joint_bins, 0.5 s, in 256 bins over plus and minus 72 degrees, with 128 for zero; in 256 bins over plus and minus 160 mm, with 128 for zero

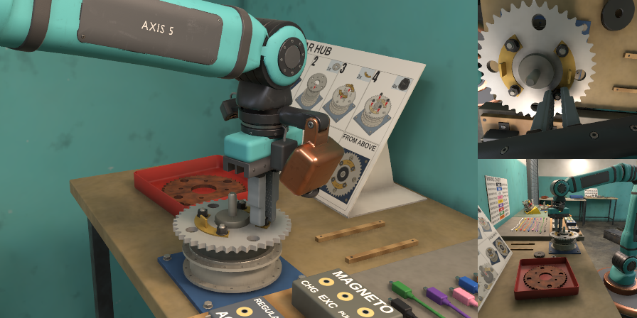R joints -15 -7 111 0 76 87, 563 140 102, 0 0 -100, 95 32 0, 12. Base. Camera 180 -513 438, 44 84 -32, 89 -46 0

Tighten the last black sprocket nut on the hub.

128 128 128 128 128 148 64 128 128 128
